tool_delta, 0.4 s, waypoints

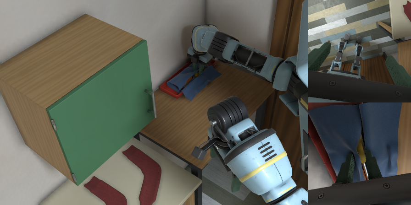R 113 1222 1490, -8 99 9, 75 12 -65, 23. L 114 853 619, 1 100 0, -34 0 94, 110. Base. Camera 1266, -6 69 72, 100 8 0

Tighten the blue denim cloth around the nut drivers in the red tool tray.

R487520451499500500503 L500500500 B500500500
